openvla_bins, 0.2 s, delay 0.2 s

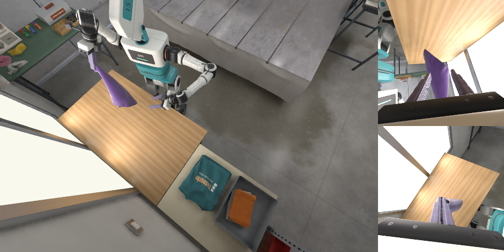R -562 -350 846, -39 52 76, 16 -77 61, 3. L -268 -171 1049, -86 4 50, -19 90 -40, 64. Base. Camera 1241, -3 -35 -94

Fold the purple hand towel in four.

128 128 128 128 128 128 4 128 128 128 128 128 128 128 128 128 128
